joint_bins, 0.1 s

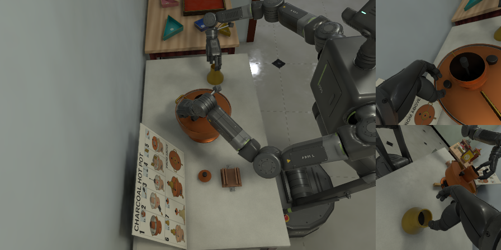R joints 72 66 -84 59 127 -85 -112, 432 -467 864, 5 3 -100, -13 99 3, 66, tips 15 6 124, 24 87 125, 6 88 125, -10 40 66, -22 39 60. L joints 60 0 -47 68 44 -71 7, 575 -89 922, -5 -8 -100, -75 67 -2, 33, tips 15 -23 125, 23 -71 125, 7 -70 125, -10 -41 62, -22 -40 55. Torso joints 304. Base. Camera 547 658 1932, 3 -57 -82, -100 3 -6

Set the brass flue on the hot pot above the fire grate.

126 128 128 125 128 130 131 176 128 128 128 128 128 128 128 128 128 128 128 128 128 128 128 130 131 130 132 130 124 128 87 128 128 128 128 128 128 128 128 128 128 128 128 128 128 128 128 128 128 128
